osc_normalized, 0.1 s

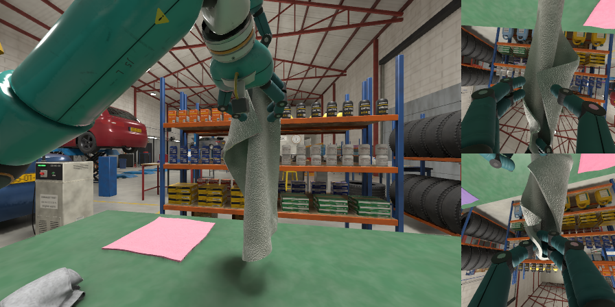R 610 20 1318, 71 -26 -66, 30 95 -5, 0, tips 0 -6 146, 12 6 147, -12 5 148. L 553 16 1185, 90 -19 -39, 17 98 -8, 40, tips 0 29 145, 12 -28 146, -12 -28 146. Base. Head 9 0. Camera 197 14 1106, 99 15 0, 15 -99 0

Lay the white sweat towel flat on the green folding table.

[0.000, 0.000, 0.000, 0.000, 0.000, 0.000, 1.00, 0.000, 0.000, 0.000, 0.000, 0.000, 0.000, 0.000, 0.000, 0.000, 0.005, 0.005, -0.007, -0.040, 0.005, 0.017, 0.61, 0.000, 0.000, 0.000, 0.000, 0.000, 0.000, 0.000, 0.000, 0.000, 0.000, 0.000, 0.000, 0.000, 0.000]
